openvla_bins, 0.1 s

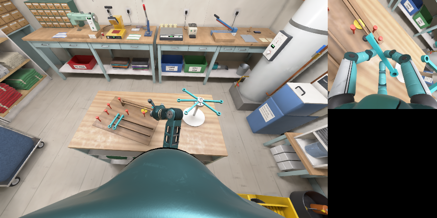R -29 8 757, -5 -13 99, 99 -16 3, 23, tips 0 -24 152, 11 6 154, -21 12 152. Base. Head 3 55. Camera 1631, 0 -58 -82

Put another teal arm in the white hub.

136 126 125 111 132 159 15 128 128 128 128 128 128 128 128 128 128 128 128 128 128
